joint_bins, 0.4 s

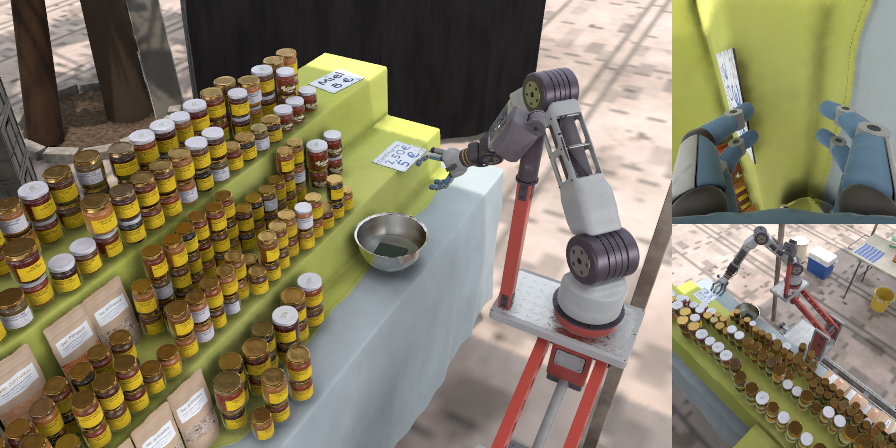R joints -50 42 106 113 34 37, 637 622 134, 1 81 -58, -1 -58 -81, 72, tips 18 -41 147, 18 48 147, -18 48 147, -18 -40 147. Torso joints 406. Base. Camera -1064 -131 1313, 67 44 -60, 53 -85 -3

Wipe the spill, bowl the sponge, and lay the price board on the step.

123 133 115 124 123 138 147 128 128 128 128 128 128 128 128 128 128 128 128 128 128 128 128
